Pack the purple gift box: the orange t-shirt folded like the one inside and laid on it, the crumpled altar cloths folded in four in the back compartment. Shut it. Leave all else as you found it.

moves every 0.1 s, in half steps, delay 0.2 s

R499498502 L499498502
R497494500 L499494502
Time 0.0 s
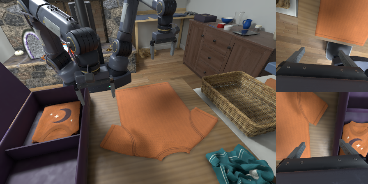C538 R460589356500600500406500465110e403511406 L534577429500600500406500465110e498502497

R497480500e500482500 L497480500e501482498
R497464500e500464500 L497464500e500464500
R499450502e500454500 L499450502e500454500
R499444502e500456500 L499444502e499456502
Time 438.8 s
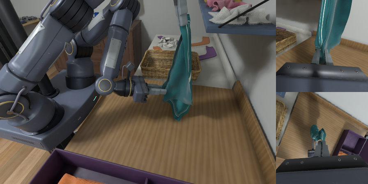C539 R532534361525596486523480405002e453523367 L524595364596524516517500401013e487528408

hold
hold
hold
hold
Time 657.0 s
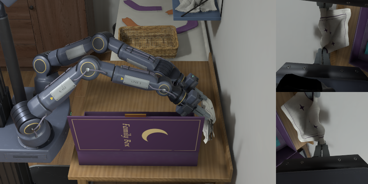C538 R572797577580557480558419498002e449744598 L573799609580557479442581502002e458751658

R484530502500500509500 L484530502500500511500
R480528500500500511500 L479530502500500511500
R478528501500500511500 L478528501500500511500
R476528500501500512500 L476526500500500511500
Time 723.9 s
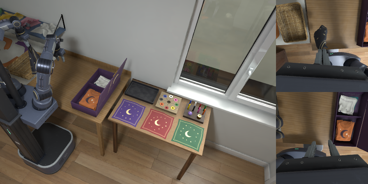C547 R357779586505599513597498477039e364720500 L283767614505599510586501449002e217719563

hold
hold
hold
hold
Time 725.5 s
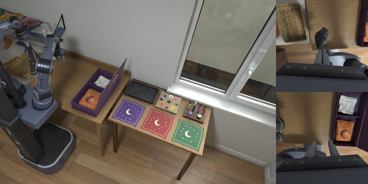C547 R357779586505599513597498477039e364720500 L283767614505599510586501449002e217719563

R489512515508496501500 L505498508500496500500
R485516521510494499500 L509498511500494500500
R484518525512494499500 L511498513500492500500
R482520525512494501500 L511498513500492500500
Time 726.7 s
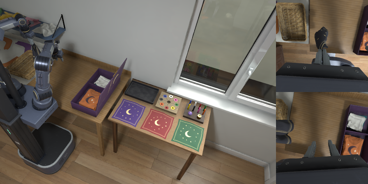C547 R347791602502593538600501491036e360718505 L290766623503599510593501463002e226718570

R478520533520490499500 L517496519500488500500
R478518533520490499500 L517496521500488500500
R478516533520490499500 L517496521502488500500
R480514531520490501500 L517498521502488500500
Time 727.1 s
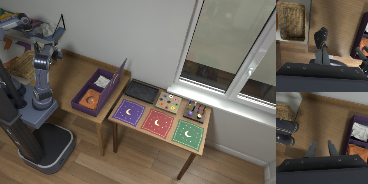C547 R343796609500587550600501499036e357717508 L293766628502599510596501471002e231718573

R480512529520488501497 L517498521500488500500
R482508529520488499500 L519498523500486500500
R482504529520490499500 L517496523500486500500
R482502527524490502500 L517496523500488500500
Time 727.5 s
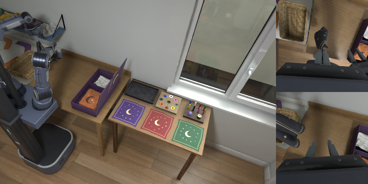C547 R339799616495579561600501507034e355716512 L297766633501599510598501480002e237718577

R482500525526492504500 L519496521500488500500
R484500523528492506500 L519498521502488500500
R484498523528492506500 L517498521502488500500
R484498523528492506500 L517498521500488500500
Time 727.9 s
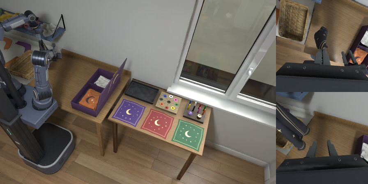C547 R335799622489566574599501513033e353716515 L301765638500599511599501489002e243719580

R484498523526492506500 L517496523500488500500
R487498521526492508500 L517496523500488500500
R487498519526492508500e498504538 L517498519500488500500
R487498517526492506500e495504544 L515498519500488500500
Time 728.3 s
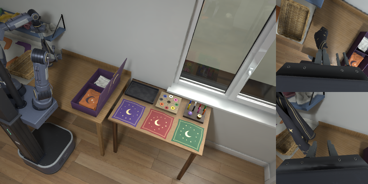C547 R333799628482551584598502519033e351716521 L305765643499599510600501497002e249721584

R489498517526494506500e491506548 L515498519502490498500
R489498517524494506500 L515498519502490498500
R489498515524494506500 L515498517500490500500
R489498513522492505500 L513496517500490500500
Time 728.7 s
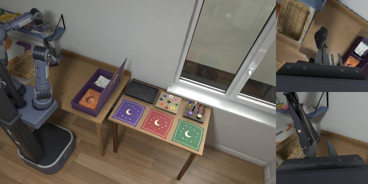C547 R330799632476534591597502525033e350717530 L308765648499599511600501505002e254723587

R491500511522494505500 L513498517500490500500
R493498512522494505500 L511496517500490500500
R493498510520494503500 L511498515500492500500
R493498510518494503500 L511498513500492500500
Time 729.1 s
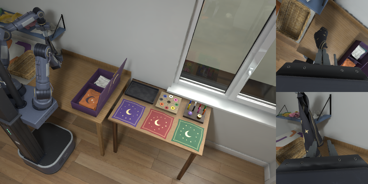C547 R329799635471519594596502529033e348720541 L311764651498599510599501512002e260726591

R494498508516496503500 L509498511502492500500
R496498506514496503500 L509498511502494500500
R496498504512496503500 L507496508500494500500
R498498502508498503500 L504498504
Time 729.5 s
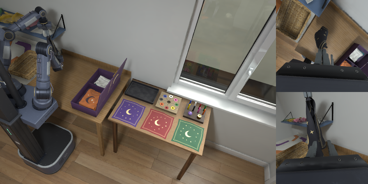C547 R327799637467507594594500533033e347723549 L313764655497599511598501518002e264728593

hold
hold
hold
hold
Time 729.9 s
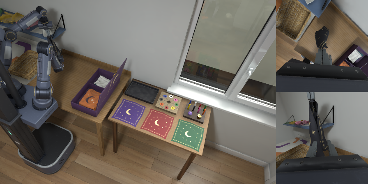C547 R327799637466503594594500534033e347725552 L314764655497599510598501519002e265729594

hold
hold
hold
hold
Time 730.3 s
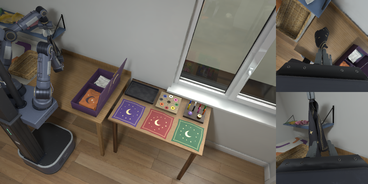C547 R327799637466503594594500534033e347725552 L314764655497599510598501519002e265729594

hold
hold
hold
hold
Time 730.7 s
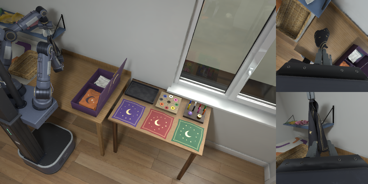C547 R327799637466503594594500534033e347725552 L314764655497599510598501519002e265729594

hold
hold
hold
hold
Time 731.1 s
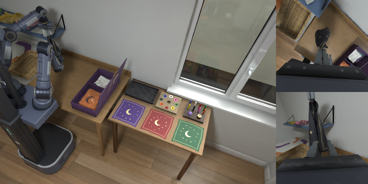C547 R327799637466503594594500534033e347725552 L314764655497599510598501519002e265729594

hold
hold
hold
hold
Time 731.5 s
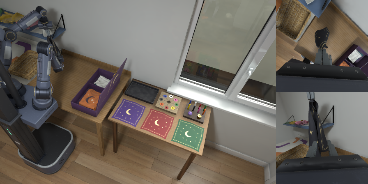C547 R327799637466503594594500534033e347725552 L314764655497599510598501519002e265729594

hold
hold
hold
hold
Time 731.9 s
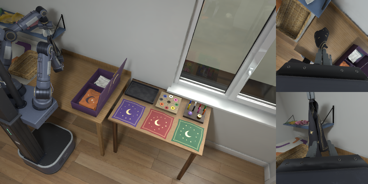C547 R327799637466503594594500534033e347725552 L314764655497599510598501519002e265729594

hold
hold
hold
hold
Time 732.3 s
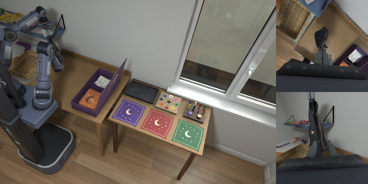C547 R327799637466503594594500534033e347725552 L314764655497599510598501519002e265729594

hold
hold
R498494502
R500488504
R499484508
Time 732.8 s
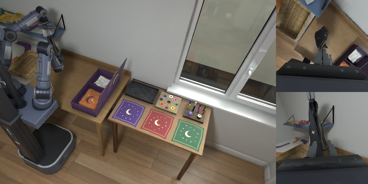C547 R327799637466504594594500534033e347725551 L314764655497599510598501519002e265729594

R499484510
R497484512
R495482512
R495482514
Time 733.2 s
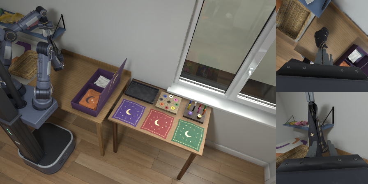C547 R327796640466503594594500534033e347724550 L314764655497599510598501519002e265729594

R495482514500500500497
R495484516
R495484518
R495486520
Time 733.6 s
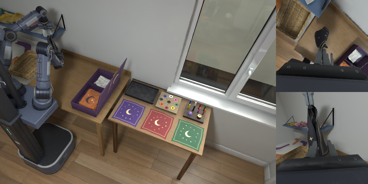C547 R327793643466504594594500534033e347723548 L314764655497599510598501519002e265729594

R493486520
R493488522
R490488523e485504511
R488490525
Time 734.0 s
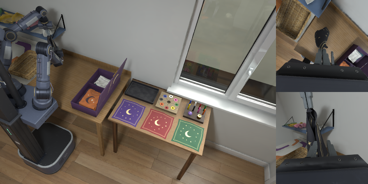C547 R325790648466504594594500534030e346723549 L314764655497599510598501519002e265729594

R486492523
R483496517
R479498511
R475498508
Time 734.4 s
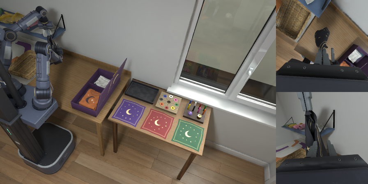C547 R323789653466504594594500534030e344724551 L314764655497599510598501519002e265729594

R475498508
R479500511
R483500513
R487500515
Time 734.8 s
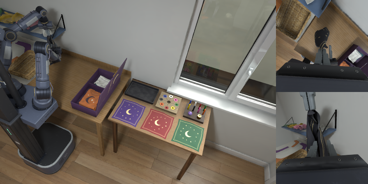C547 R318788656466504594594500534030e341724552 L314764655497599510598501519002e265729594

R491498515
R493498516
R495500516
R497500516
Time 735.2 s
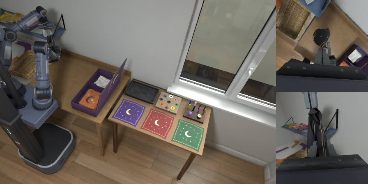C547 R316789659466503594594500534030e339726555 L314764655497599510598501519002e265729594

R499498514
R499498508
hold
hold
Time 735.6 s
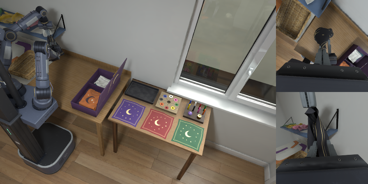C547 R316789663466504594594500534030e339727557 L314764655497599510598501519002e265729594

hold
hold
hold
hold
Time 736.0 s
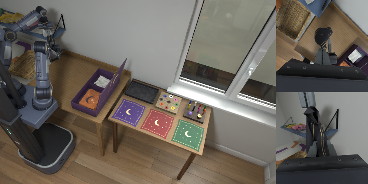C547 R316789663466504594594500534030e339727557 L314764655497599510598501519002e265729594

hold
hold
hold
hold
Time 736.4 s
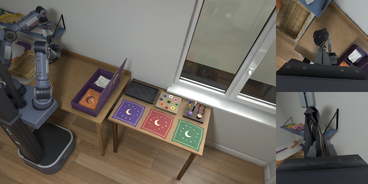C547 R316789663466504594594500534030e339727557 L314764655497599510598501519002e265729594

hold
hold
hold
hold
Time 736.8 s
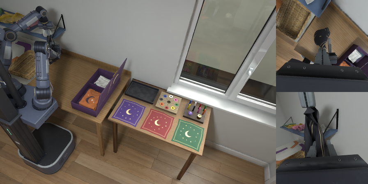C547 R316789663466504594594500534030e339727557 L314764655497599510598501519002e265729594

hold
hold
hold
hold
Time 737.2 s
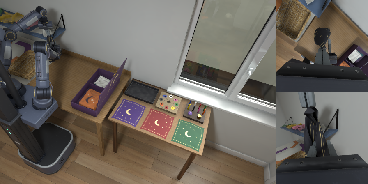C547 R316789663466504594594500534030e339727557 L314764655497599510598501519002e265729594

hold
hold
hold
hold
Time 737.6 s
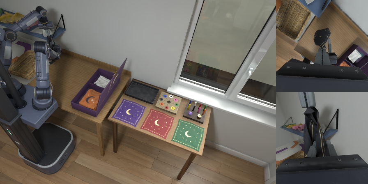C547 R316789663466504594594500534030e339727557 L314764655497599510598501519002e265729594

hold
hold
hold
hold
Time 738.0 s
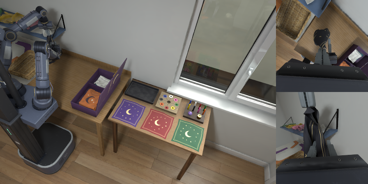C547 R316789663466504594594500534030e339727557 L314764655497599510598501519002e265729594

hold
hold
hold
hold
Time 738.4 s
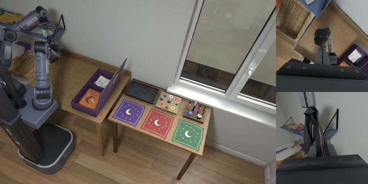C547 R316789663466504594594500534030e339727557 L314764655497599510598501519002e265729594

hold
hold
hold
hold
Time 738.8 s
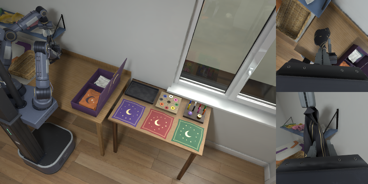C547 R316789663466504594594500534030e339727557 L314764655497599510598501519002e265729594

hold
R498498496500506500500
R498498496500510500497
R498500496500514500500
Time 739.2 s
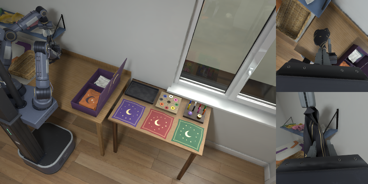C547 R316789663467504594594500533030e338727557 L314764655497599510598501519002e265729594

R500502498500518500500
R500502496500520500496
R500502496500522500500
R500502496500524498500
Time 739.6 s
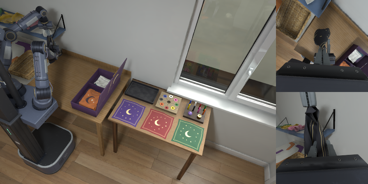C547 R315789663477504597597500523026e332726556 L314764655497599510598501519002e265729594

R498502498500524498500
R498502498502526500500
R500502498502526500497
R500504498500526500500e440512496
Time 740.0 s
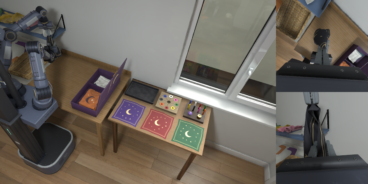C547 R316790663494504600600500506026e323727555 L314764655497599510598501519002e265729594

R500504498500524500500
R498504500500524500500
R500504500500524500500
R500504502500520500500
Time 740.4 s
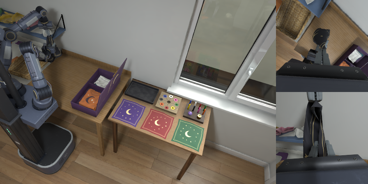C547 R315791663512503599599500488023e311729554 L314764655497599510598501519002e265729594

R502504500500518500497
R502502500500516500500
R500502500500514500500
R500500498500508500496
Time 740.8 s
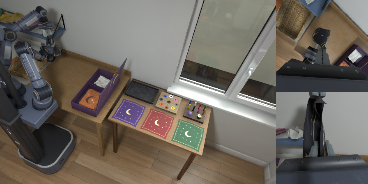C547 R315792664526504596597499474023e304732554 L314764656497599510598501519002e265729594

hold
R502498498502502500503
hold
R500498498500500500500
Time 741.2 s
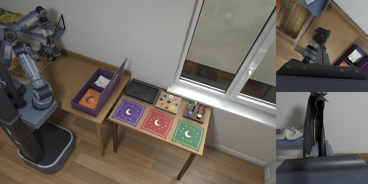C547 R315793664531504595595499469019e302733554 L314764656497599510598501519002e265729594

R500498496
hold
hold
hold
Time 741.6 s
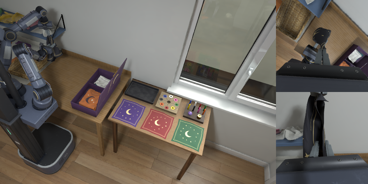C547 R315793664531504595595499469019e302733554 L314764655497599510598501519002e265729594

hold
hold
hold
hold
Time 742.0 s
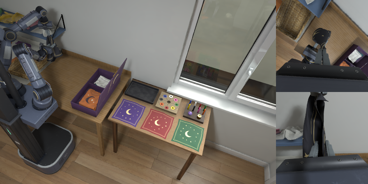C547 R315793664531504595595499469022e302733554 L314764656497599510598501519002e265729594

hold
R502498496
hold
hold
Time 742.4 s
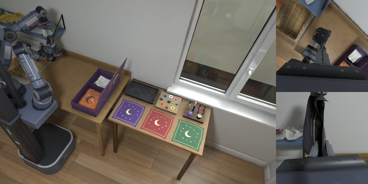C547 R315793664531504595595499469022e302733554 L314764656497599510598501519002e265729594

R500498498
hold
hold
hold
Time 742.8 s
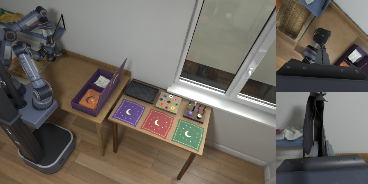C547 R316793664531504595595499469022e302733554 L314764656497599510598501519002e265729594

hold
hold
hold
hold
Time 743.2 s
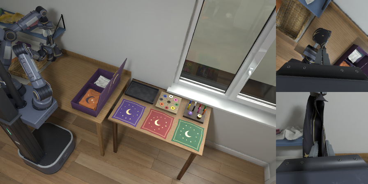C547 R316793664531504595595499469022e302733554 L314764656497599510598501519002e265729594

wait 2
R500504498
R500512498
R500516496
R500518496
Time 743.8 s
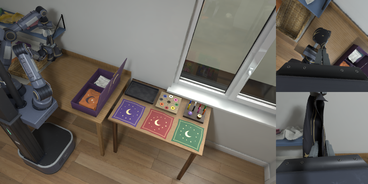C547 R316793664531504595595499469022e302734555 L314764655497599510598501519002e265729594

R498522496
R498524498
R498524498
R500526496
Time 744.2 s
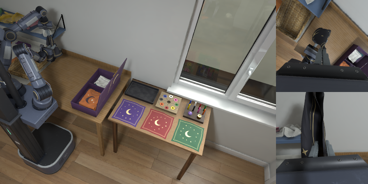C547 R315798664531504595595499469022e300736557 L314764655497599510598501519002e265729594

R498526496
R498528496
R498528498
R498528498
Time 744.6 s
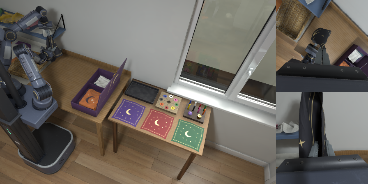C547 R315804663531504595595499469022e298740560 L314764656497599510598501519002e265729594

R498528498
R498526496
R498524496
R498524496
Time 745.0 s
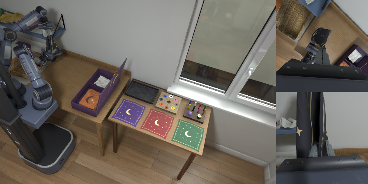C547 R314810663531504595595499469022e297744563 L314764656497599510598501519002e265729594

R500522498
R500518498
R500516498
R498514496
